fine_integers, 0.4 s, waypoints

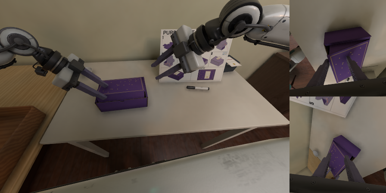R 467 -129 980, 41 49 -77, -82 -17 -55, 46. L 467 114 905, 1 -53 -85, 100 -5 5, 60. Base. Camera 144 -15 1235, 61 -12 -78, -19 -98 0
46731,-12939,98033,-19907,14198,-650,4582,46685,11352,90547,19487,18356,-5137,5967,0,0,0

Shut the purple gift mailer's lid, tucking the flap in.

46761,-12927,98071,-19920,14204,-627,4582,46480,11267,88648,19628,19490,-7046,5964,-5,-4,-1
